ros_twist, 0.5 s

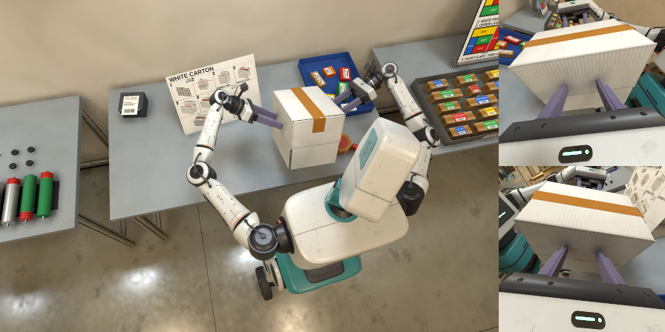R 497 -216 271, -16 87 -46, 89 -8 -46, 70. L 518 23 270, -31 -83 -47, -89 7 45, 70. Base. Camera -86 336 1264, 40 -13 -91, -29 -96 1

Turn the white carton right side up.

right_twist: {linear: {x: 0.006, y: 0.002, z: 0.073}, angular: {x: 0.34, y: 0.67, z: -0.22}}
right_gripper: {position: 0.070}
left_twist: {linear: {x: 0.005, y: -0.002, z: 0.074}, angular: {x: -0.23, y: 0.73, z: 0.22}}
left_gripper: {position: 0.070}
cmd_vel: {linear: {x: 0.000, y: 0.000}, angular: {z: 0.000}}
